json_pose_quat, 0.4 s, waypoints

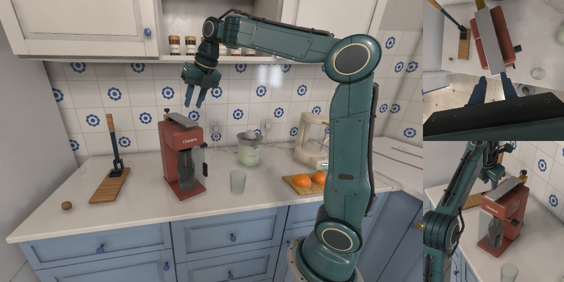R 459 -18 405, 42 -2 -91, -42 -89 -17, 32. Camera 73 424 504, 53 -76 -38, -82 -57 0
{"arm": {"position": [0.459, -0.018, 0.405], "rotation": [0.038, -0.949, 0.229, -0.212], "gripper": 0.032}}

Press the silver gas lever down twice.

{"arm": {"position": [0.400, -0.011, 0.429], "rotation": [0.042, -0.950, 0.228, -0.210], "gripper": 0.100}}
